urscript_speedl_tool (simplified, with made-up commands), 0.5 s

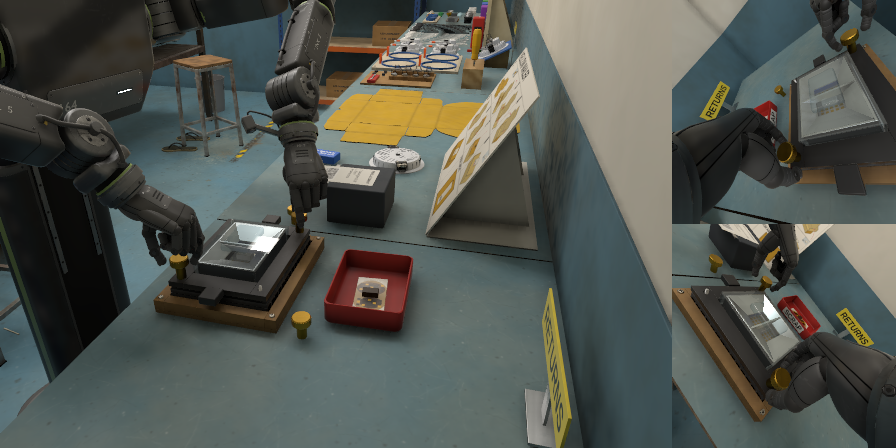R -227 398 641, -1 100 0, 100 1 5, 20, tips 13 17 104, 13 62 105, 6 36 59, -8 35 51, -18 33 47. L -64 399 777, -1 100 2, -22 -2 97, 21, tips 13 -16 104, 13 -63 105, 6 -37 61, -8 -33 54, -18 -33 48. Base. Camera 473, 0 47 88, 100 1 0

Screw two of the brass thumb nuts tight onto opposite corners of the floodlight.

right: speedl(in_tool([-0.002, 0.005, 0.002, 0.00, -0.01, -1.08]), a=5)
right: rq_move(188)
right: set_thumb([0.000, 0.000, 0.000])
right: set_index([0.000, 0.000, 0.000])
right: set_middle([0.000, 0.000, 0.000])
right: set_ring([0.000, -0.002, 0.008])
right: set_little([0.002, -0.004, 0.007])
left: speedl(in_tool([-0.003, 0.000, 0.000, 0.01, 0.00, -1.12]), a=5)
left: rq_move(188)
left: set_thumb([0.000, 0.000, 0.000])
left: set_index([0.000, 0.000, 0.000])
left: set_middle([0.000, 0.000, 0.000])
left: set_ring([0.001, -0.001, 0.002])
left: set_little([0.000, -0.001, 0.003])
set_base([0.000, 0.000, 0.000])
